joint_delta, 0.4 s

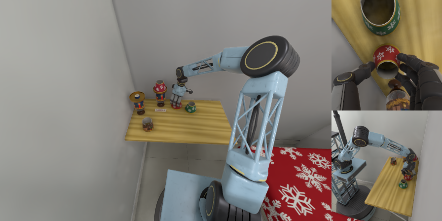R joints 11 42 42 95 -29 52 -122, 731 240 65, 2 9 -100, -95 30 1, 66, tips 0 -44 176, 30 36 178, 0 45 178, -30 34 178. Torso joints 374. Base. Head 10 48. Camera 18 217 724, 66 12 -74, 17 -99 0

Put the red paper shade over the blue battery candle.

R506487509493511519493484t500504500i500498500m500497499r500500500
